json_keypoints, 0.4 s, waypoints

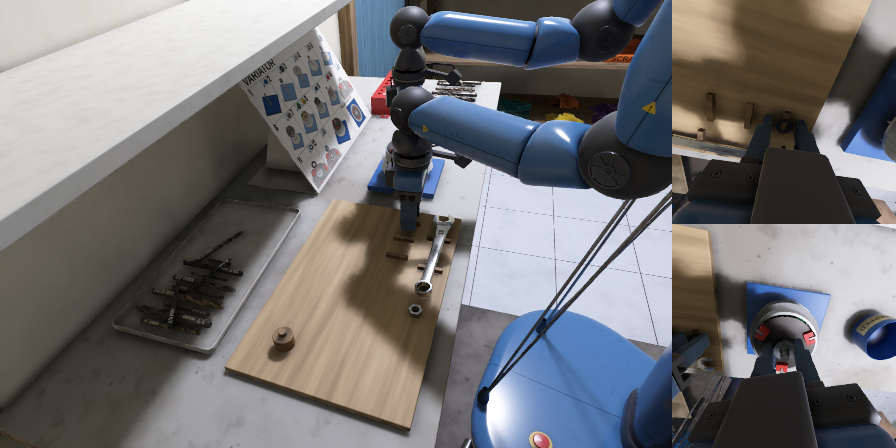R 518 -72 106, 0 0 -100, 51 -86 0, 30. L 433 94 29, 0 0 -100, 27 -96 0, 34. Base. Camera 164 693 544, 47 -62 -62, -84 -54 -9
{"right": {"points": [518.0, -71.7, 226.5, 505.4, -50.4, 106.5, 530.8, -92.9, 106.5]}, "left": {"points": [432.3, 94.8, 148.6, 440.0, 68.4, 28.7, 425.1, 120.5, 28.5]}, "base": [0.0, 0.0, 0.000]}

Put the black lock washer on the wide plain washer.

{"right": {"points": [517.7, -71.9, 224.8, 501.4, -44.4, 104.8, 534.1, -99.1, 104.8]}, "left": {"points": [433.7, 94.4, 148.7, 437.8, 77.9, 28.7, 428.4, 110.8, 28.7]}, "base": [0.1, -0.4, 0.000]}
